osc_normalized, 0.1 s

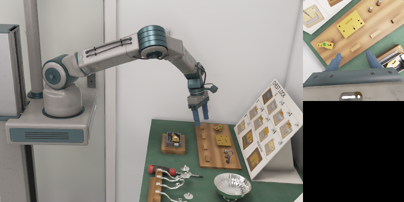R 640 102 88, 23 -14 -96, -59 -81 -3, 71. Base. Camera 328 -1328 779, 6 92 -39, 100 -4 4

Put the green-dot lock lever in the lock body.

[0.087, 0.050, -0.001, 0.046, 0.059, -0.096, -0.35, 0.000, 0.000, 0.000]
